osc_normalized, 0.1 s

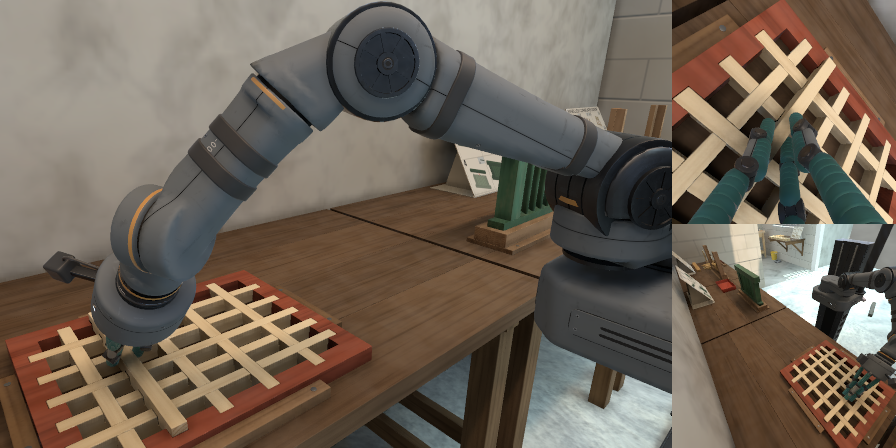R 537 533 43, 67 -1 -74, 74 -2 67, 21. Base. Camera -51 684 397, 70 -64 -31, -67 -74 1

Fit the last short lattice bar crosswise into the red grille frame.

[0.001, 0.000, -0.007, 0.000, 0.000, 0.000, 0.86, 0.000, 0.000, 0.000]
